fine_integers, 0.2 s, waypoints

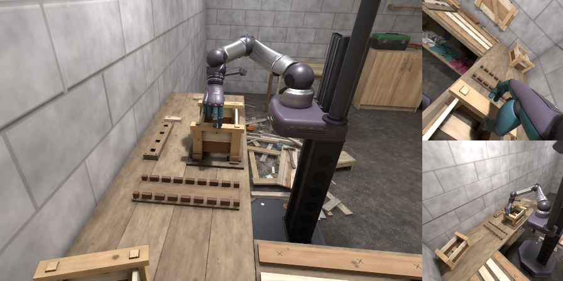R 372 165 173, 0 -1 -100, -5 100 -1, 44, tips 15 18 124, 24 76 125, 7 76 125, -10 41 64, -22 40 59. Base. Camera 326 1038 606, 7 -86 -51, -100 -9 3
37199,16517,17306,-736,31394,-203,4351,1511,1784,12385,2391,7645,12532,651,7626,12502,-969,4059,6397,-2152,3951,5869,0,0,0

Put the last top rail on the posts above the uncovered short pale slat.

35956,15928,22624,-735,31404,-207,4386,1546,1848,12384,2389,7663,12532,648,7606,12531,-971,4063,6529,-2127,3953,5889,2,-7,0
